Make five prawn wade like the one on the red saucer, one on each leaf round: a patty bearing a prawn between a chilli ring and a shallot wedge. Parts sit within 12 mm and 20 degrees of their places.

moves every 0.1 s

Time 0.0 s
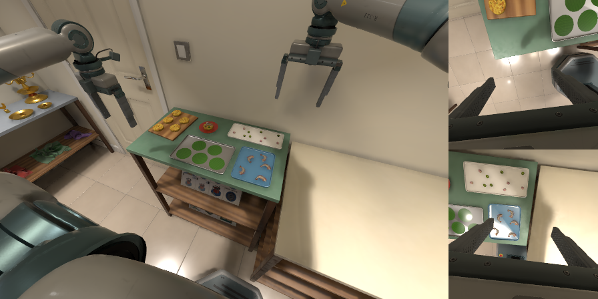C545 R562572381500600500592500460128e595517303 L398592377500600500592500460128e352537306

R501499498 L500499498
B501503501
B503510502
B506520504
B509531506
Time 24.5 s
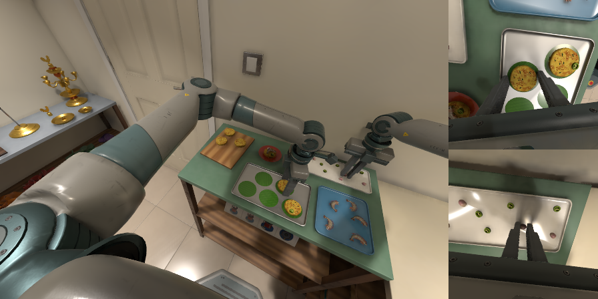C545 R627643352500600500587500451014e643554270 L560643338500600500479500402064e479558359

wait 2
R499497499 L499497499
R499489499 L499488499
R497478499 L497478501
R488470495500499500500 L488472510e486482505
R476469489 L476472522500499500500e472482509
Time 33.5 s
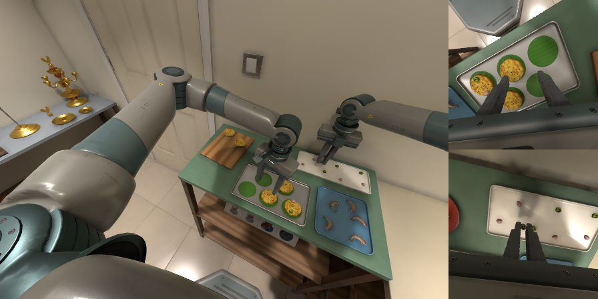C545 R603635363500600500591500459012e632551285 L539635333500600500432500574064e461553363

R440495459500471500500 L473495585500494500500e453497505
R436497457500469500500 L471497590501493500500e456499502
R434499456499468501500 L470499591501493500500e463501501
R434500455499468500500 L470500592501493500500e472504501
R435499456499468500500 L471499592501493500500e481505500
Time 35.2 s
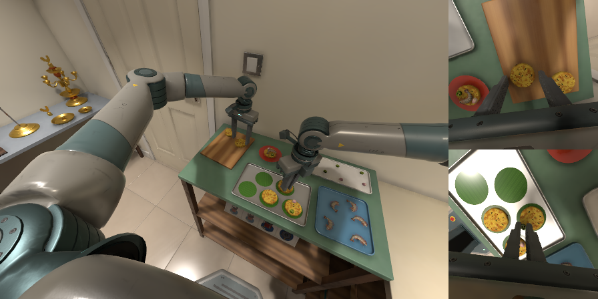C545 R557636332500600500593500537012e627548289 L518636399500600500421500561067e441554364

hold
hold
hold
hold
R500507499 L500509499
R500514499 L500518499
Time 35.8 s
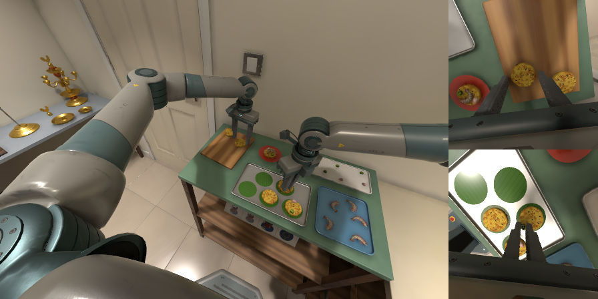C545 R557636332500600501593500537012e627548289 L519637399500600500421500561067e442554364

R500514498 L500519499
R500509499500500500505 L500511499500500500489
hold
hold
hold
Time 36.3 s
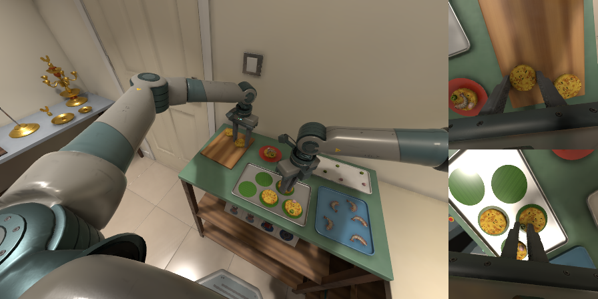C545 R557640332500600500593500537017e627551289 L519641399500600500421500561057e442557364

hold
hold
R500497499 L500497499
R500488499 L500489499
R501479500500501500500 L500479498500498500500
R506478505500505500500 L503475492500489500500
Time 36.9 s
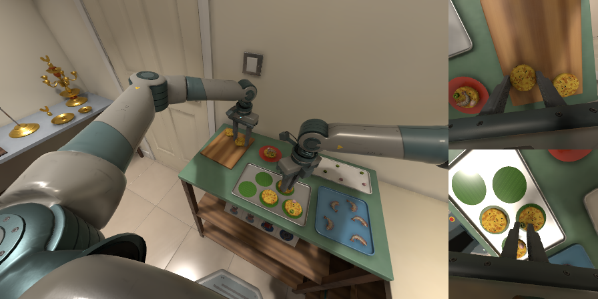C545 R557638332500600500593500536017e627549288 L519639399500600500421500561056e442556364

R513483510500510500500 L506477484500477500500e502487501
R522490518501517500500 L510485474500462500500e505488500
R530495526501522500504 L514492466500451500500
R534498529502525500500 L516497461500444500500
R536498531502527500500 L516498459500441500500
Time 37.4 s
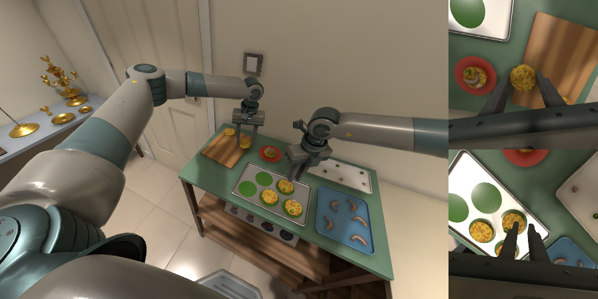C545 R566633340500600501599500515021e630547286 L523633390500600500401500516056e442551364

R536498531502527500500e503502497 L516499458499439500500e511499501
R536499531502527500500e501499499 L516499458499439500500e512496500
R536499532502527499500e499501501 L516499458499439500500
R536499532502527499500e498503502 L517499458500439500500
R535499532502527499500e496504504 L517498458500438500500
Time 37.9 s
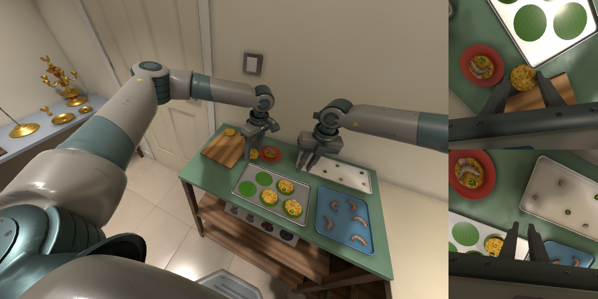C545 R580633353501600503597500478021e631547285 L529633374500600500422500437056e446549364

R535499531502527499500 L517498459500438500500
R535499531502527499500 L516499458499439500500
R536499531502528499500 L516499459499439500500
R536499532502528499500 L516499458499439500500
R534502530502526498500 L516501460500441500500e523500498
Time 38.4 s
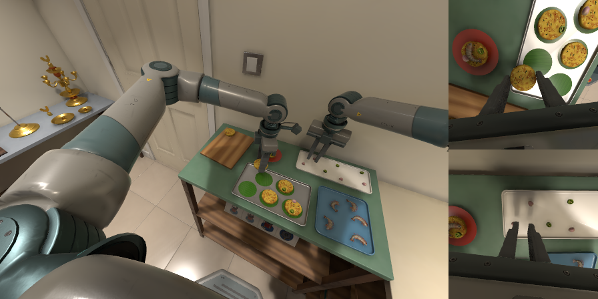C545 R596633368503600504580500440021e628549288 L537633356500600500503500400056e453549364

R530511526502523498500 L513507464500448500500
R523518520501518498500 L510511472500459500500
R515516512501511499500 L506510482499474500500
hold
R502503502
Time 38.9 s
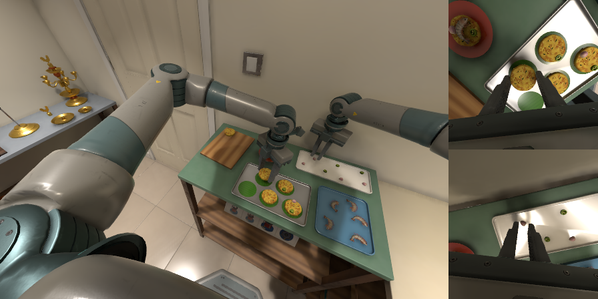C545 R603638374505600504566500425021e624553291 L540636347500600500546500411056e459550363

hold
hold
R500508499 L499512500
R500517499 L499522500
R499517499 L498523500500499500500
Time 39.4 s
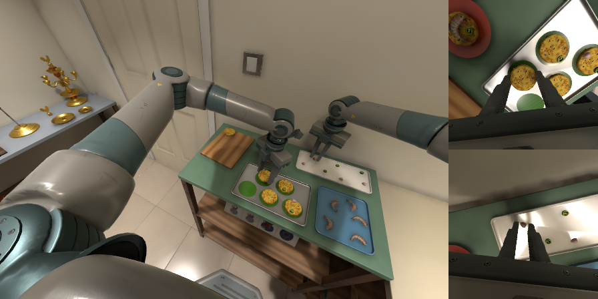C545 R603641375505600504566500425021e624554292 L540639347500600500547500412056e459553364

R499510499500500500493 L499513499501499499507
hold
hold
L499500499500500500500
hold
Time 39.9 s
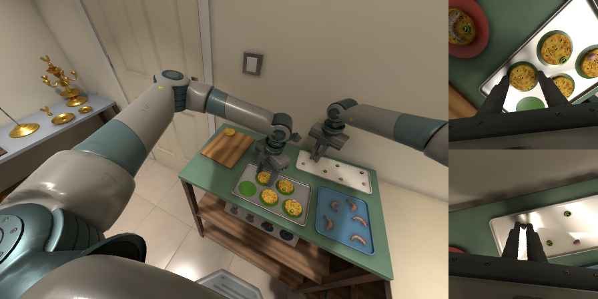C545 R603643374505600504566500425014e624556292 L540643347500600500547500412063e459555364

hold
R500497499 L500497499
R500489499 L500488499
R499479498501502500500 L499478501
R493471494501512500500 L494472511500501500500
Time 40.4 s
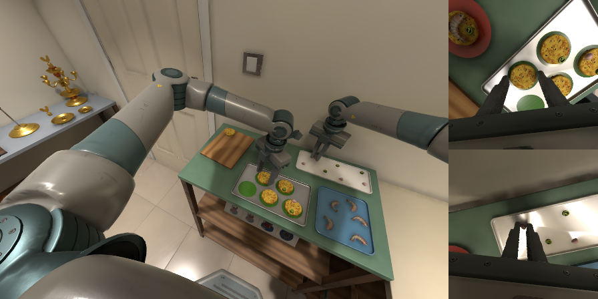C545 R603640374505600505566500424014e624554291 L540639347500600500547500412063e459554363

R485469488500524500500 L487472523500502500500
R476477483500539500500 L480479539500503500500e476487502
R469487478499550500500 L474488551500504500503
R465494475500557500500e495489504 L471495559500505500500
R464498473500561500500 L470498562500505500500
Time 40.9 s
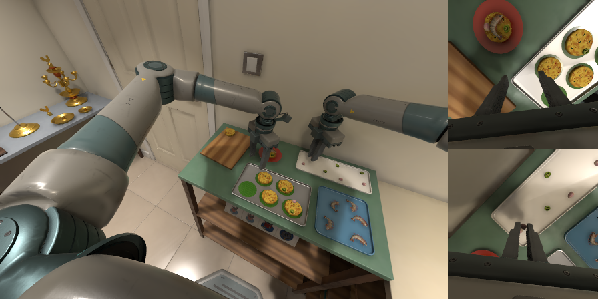C545 R593633367507600501513500401014e625548291 L532633365500600499543499410066e449549364

R464499472500562500500 L470499563501506500500
R464499471500564500500 L469499563501506500500
R463499471499564500500 L469499564501506500500
R463499471499565500500 L468499564501505500500
R462499471500565500500e495496504 L468499565501505500500e494504499
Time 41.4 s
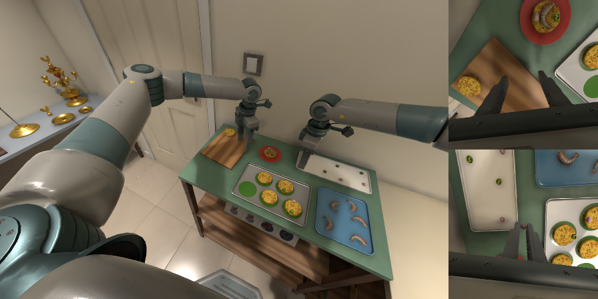C545 R580634357506600496439500421014e623546292 L521634388500600499536499407066e440551364

R462499471500565500500e496495503 L468499565501505500500e499504499
R462499470500565501500e497494502 L468499565501505500500e504504500
R465500472500562501500 L470500561501505500500
R469505475500555501500 L474505553501505500500
R476509481499542500500 L480508540
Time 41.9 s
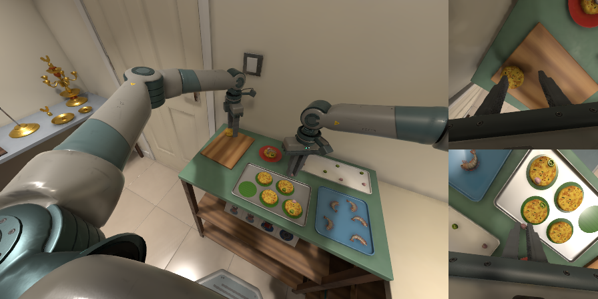C545 R566634346500600493400500495014e623543292 L509634413501600499530499404066e440553364

R485508488499526500500 L488507524
hold
hold
hold
hold
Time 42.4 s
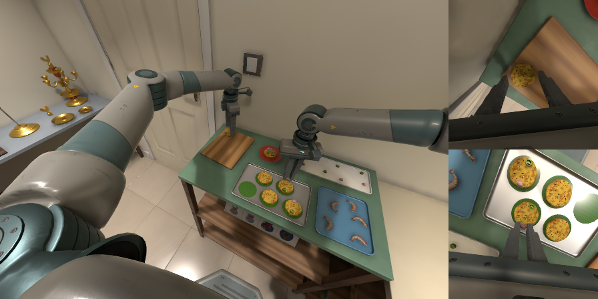C545 R562636343499600493402500517014e622544293 L506636420500600500528500404066e441555364

R500507498 L500509499
R500514498501501500500 L500518499
R500514498 L500519499
R500509498501500500504 L500511499501501501489
R500503498500500500500
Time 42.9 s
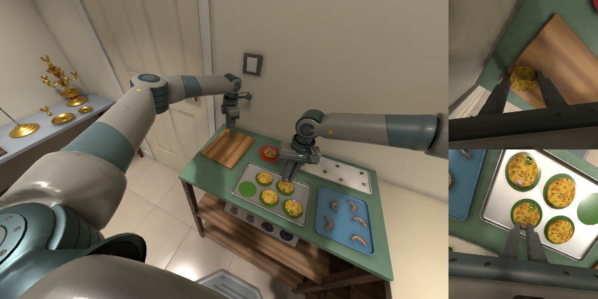C545 R562640343499600493402500518018e622546293 L505641420500600500528500404058e442558364

hold
L500500498500500500500
hold
hold
R501496499 L500498499
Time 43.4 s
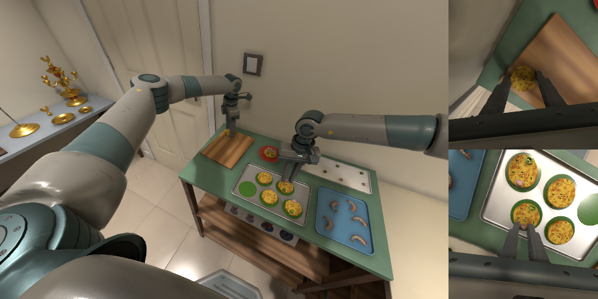C545 R562640343499600493402500518018e622546293 L505641420500600500527500404056e442558364

R501488499 L500489499
R502479500500499500500 L500480497500499500500
R507478501500493500500 L503475485500493500500
R515482503500486500500e502495498 L505477469500485500500e488484500
R528490506500477500500e508496492 L510484449500475500500e480485500
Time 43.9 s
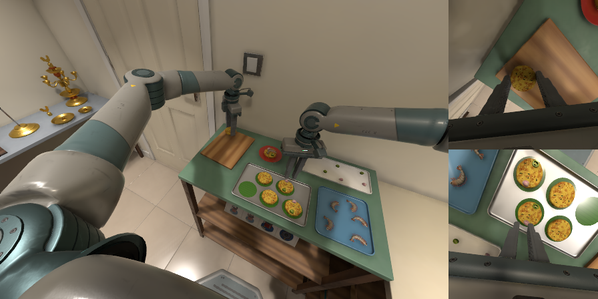C545 R565634344500600493400500509018e623543292 L507635415500600500536500407056e440554364

R538495510500469501500 L513491432500466500500e479487498
R545498512500463501500 L515496420500460500500e481492498
R548499513500460500500 L516498413499457500500e486492498
R548499512501458500500 L516499411499456500500
R549499512501458500500 L516499409499455500500
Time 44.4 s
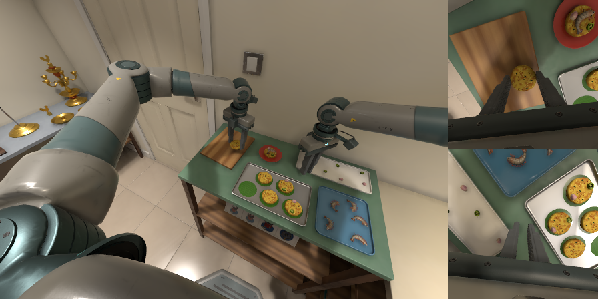C545 R582633349502600493409499459018e628543287 L513633384500600501580501440056e432548363

R549499513501457500500 L516499409499455500500
R549499513500458500500 L516499409499455500500e514498502
R549499513500457499500 L516499410499455499500e521498502
R548500513500458499500 L516500411499456499500e529499502
R542509511500463499500 L514506421498461500500
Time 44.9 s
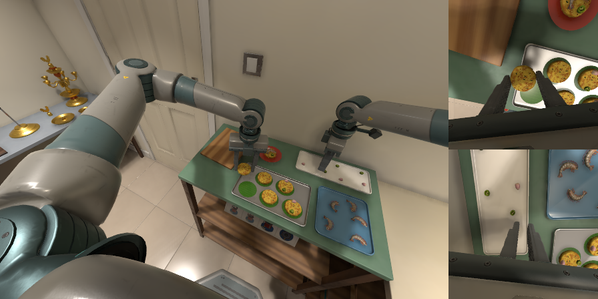C545 R600634355505600495442499419018e633546283 L519634352500600501600500491056e437548364

R534518509500471500500 L511510437498468500500
R522518506501481500500 L507510459499479500500
L503507478
hold
hold
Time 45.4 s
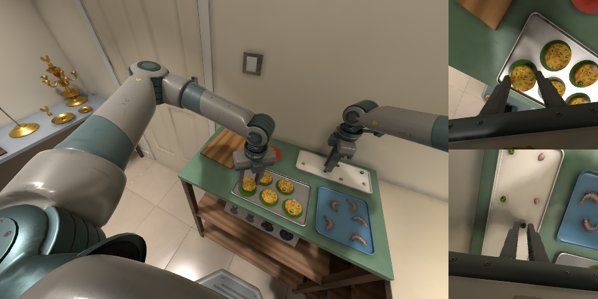C545 R609638357506600498465500406018e634549282 L522636336499600500598500520056e444549364

hold
hold
R499509499 L500512500
R499517499 L500523500
R499517499 L499523499
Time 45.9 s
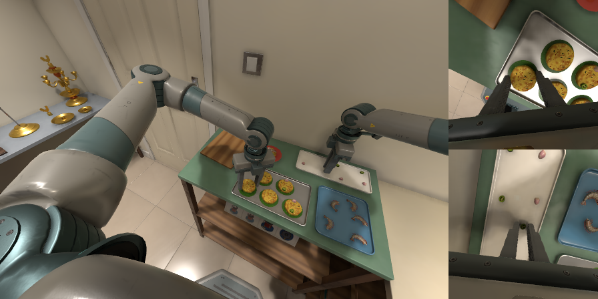C545 R609641357506600498465500406018e634550282 L522640336499600500598501520056e445552364

R500510499500500500493 L499514499500500500507
hold
hold
hold
R499500499
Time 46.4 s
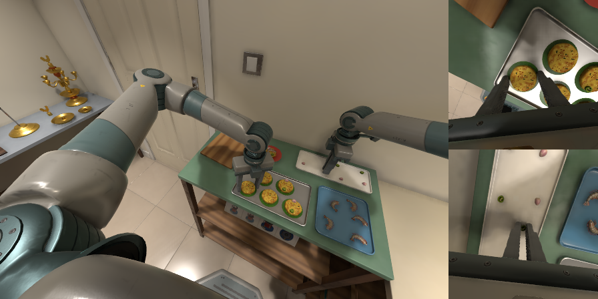C545 R609643357506600498465500406012e634552282 L522643336499600500598501520063e445554365

hold
R499498500 L500497499
R499489499 L500488499
R497478498500502500500 L498478500
R488470493500511500500 L489472505
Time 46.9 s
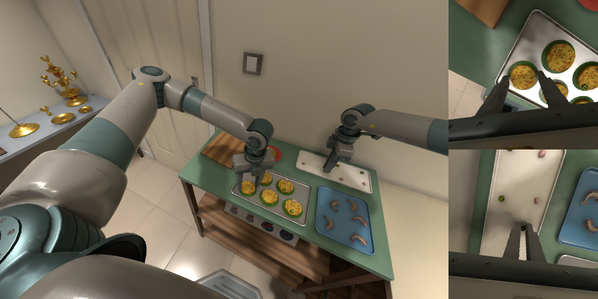C545 R608640357506600497464500407012e634551282 L521639336499600500598501520063e445552364

R476469487500524499500e497480502 L479472511e472481499
R462477480500538500500e495483504 L467479518e460485498
R452487475500548500500 L459486525e451491495
R446495472499554500500 L453491527499500500540e445494492
R444498471499557500500 L451490529500500500540e441494490
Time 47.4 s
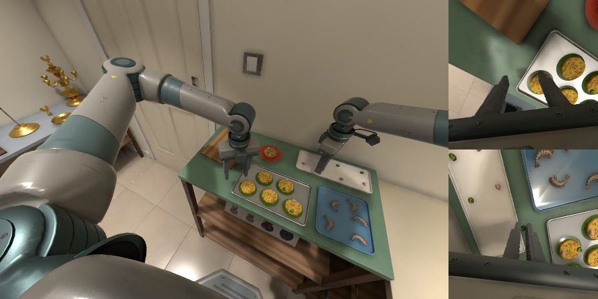C545 R593633349504600495420500440012e634544282 L508632344500600500598500520080e429546363

R443498470499558500500 L451486529500500500540e443492487
R443498470500558500500 L451484528500500500532
R443500469500558500500 L451484528
R443499470500559501500 L452483528
R444499470500558501500e488495511 L453483528
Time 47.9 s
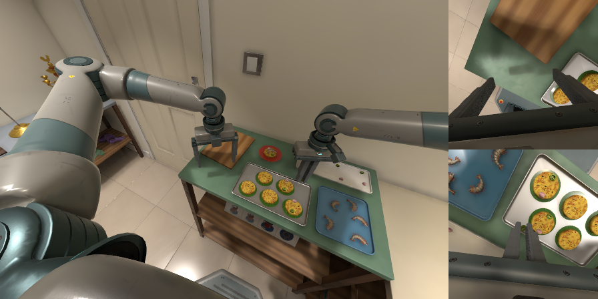C545 R572633339500600493400500507012e631542285 L490627355501600499598500520128e406544356

R444499470500557501500e487495512 L453483528
R446499471500557500500e484493514 L454483527
R447499471500556501500e482494515 L454484527
R447499472500555501500 L455484526
R451503473499551501500 L458485524
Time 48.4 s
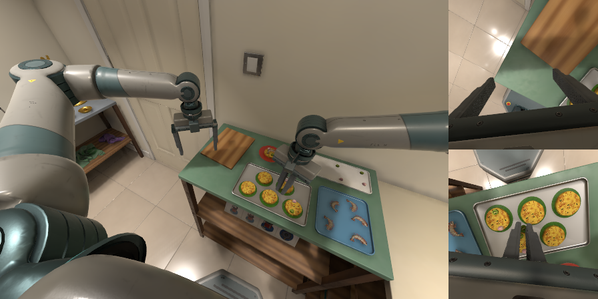C545 R551633327495600496434500575012e625539291 L472621366501600499598500520128e389543347

R457508476499546501500 L463486521
R469509482499534501500 L473490515
R482506489 L485493509
hold
hold
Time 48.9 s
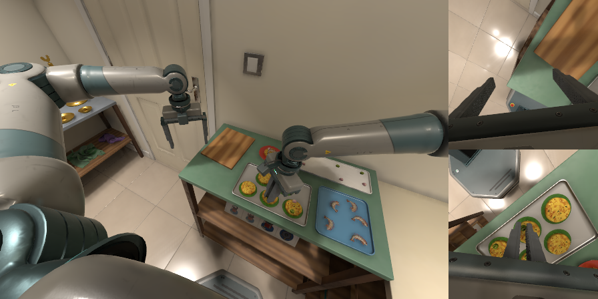C545 R539636321493600498472500596012e619540295 L462618372500600499598500520128e382544343

hold
hold
R500508499
R501515499
R501515498
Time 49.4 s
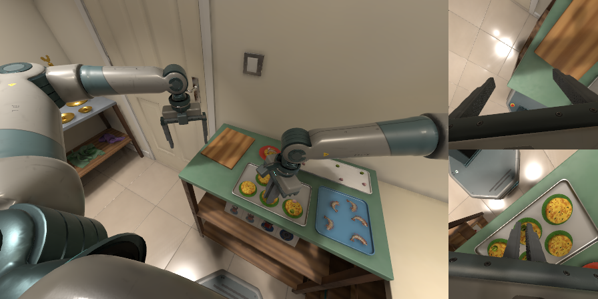C545 R539639321493600498472500596012e619542296 L461617372500600499598500520128e382544343

R501509499501500500505
hold
hold
hold
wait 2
R501496498
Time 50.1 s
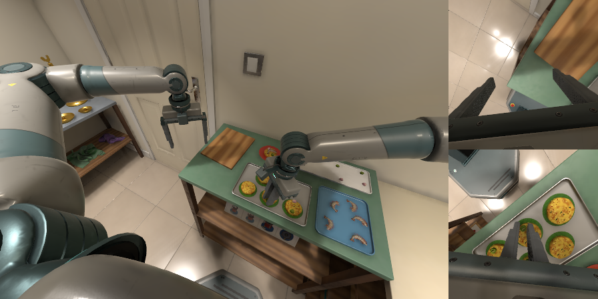C545 R539640321493600498472500596017e619544296 L461617372500600499598500520128e382544343

R501488498
R502479500e499485498
R510478508500501499500
R521483518500503499500
R537490533500505498500
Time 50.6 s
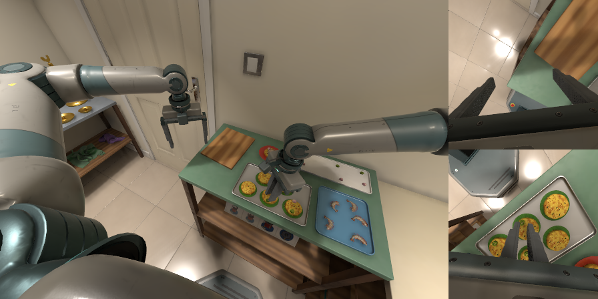C545 R540635322494600499473500596017e620539294 L462617372500600499598500520128e382544343

R550495544500506498500
R559498552501507498500
R563499555501507498500
R564499556501507498500e507506495
R564499557501507497500
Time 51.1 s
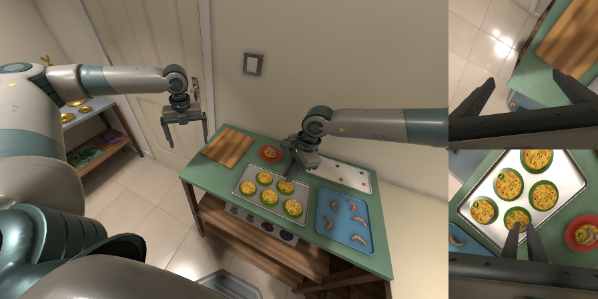C545 R563633344496600499482500598017e626540290 L461617372500600499598500520128e382544343

R564499557501507497500
R562501556501507497500
R555510548501506497500
R544519538501505497500
R528518522
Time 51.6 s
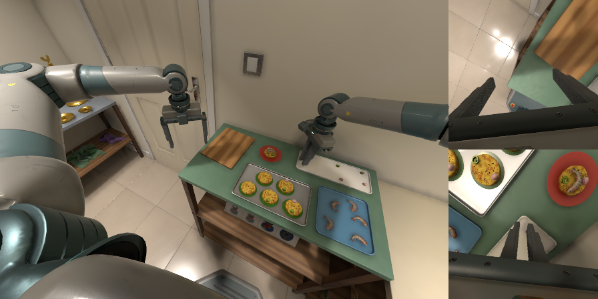C545 R584635363498600499490501600017e624545292 L461617372500600500598500520128e382544342

R514511511
hold
hold
hold
R500499499501500500500
